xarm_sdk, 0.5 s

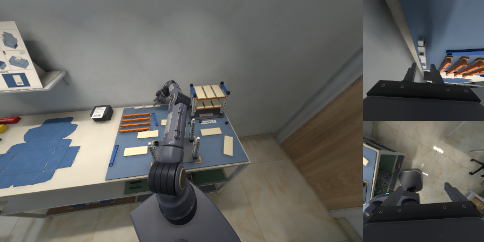R 390 -295 397, 0 0 -100, 0 -100 0, 110. L 309 809 79, -54 46 -71, -60 -80 -6, 36. Base. Head 53 49. Camera 20 65 725, 40 52 -75, 80 -61 0
right.set_servo_cartesian([389.5, -294.7, 396.7, -180.0, 0.1, 0.0])
right.set_gripper_position(850)
left.set_servo_cartesian([309.4, 809.0, 78.7, -175.0, 44.8, -33.7])
left.set_gripper_position(278)
base.move(0.0, 0.0, 0.0)
head.move(52.7, 48.7)

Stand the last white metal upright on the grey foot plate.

right.set_servo_cartesian([389.6, -295.3, 396.5, -179.9, 0.1, 0.0])
left.set_servo_cartesian([308.7, 815.8, 71.7, -174.6, 44.6, -33.6])
head.move(52.6, 48.7)
